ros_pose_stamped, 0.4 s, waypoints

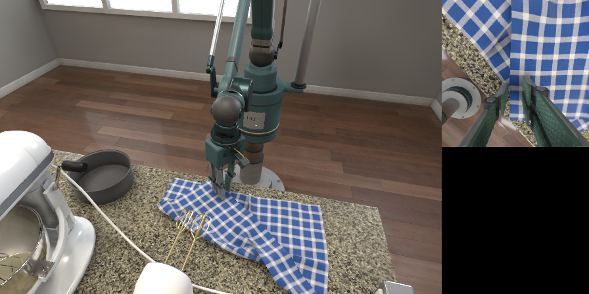R 844 -18 29, 2 -1 -100, 78 -62 3, 29. Camera 1460 119 723, -75 -18 -63, -24 97 0
pose: {position: {x: 0.8439, y: -0.0178, z: 0.0290}, orientation: {x: 0.900, y: 0.435, z: 0.008, w: 0.012}}
gripper: {position: 0.0290}

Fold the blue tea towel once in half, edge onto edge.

pose: {position: {x: 0.8451, y: -0.0187, z: 0.0237}, orientation: {x: 0.901, y: 0.433, z: 0.006, w: 0.011}}
gripper: {position: 0.0228}
